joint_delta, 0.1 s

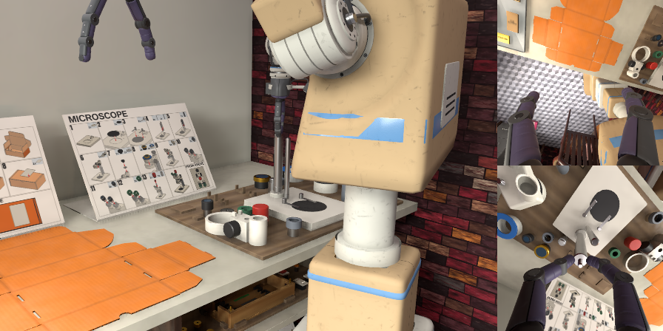R joints 123 48 -121 117 -75 15 48, 350 -332 219, 0 0 -100, -31 95 -1, 17, tips 0 -16 145, 0 17 146. L joints 159 24 -136 98 -78 57 -126, 350 288 439, 0 0 -100, 0 -100 0, 126, tips 0 75 146, 0 -74 147. Torso joints 532. Base. Camera -214 899 452, 46 -86 -24, -88 -48 1

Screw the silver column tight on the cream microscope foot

R510496482499514503781485t500528485i500459475 L499501501502501498502500 T501 B500500500
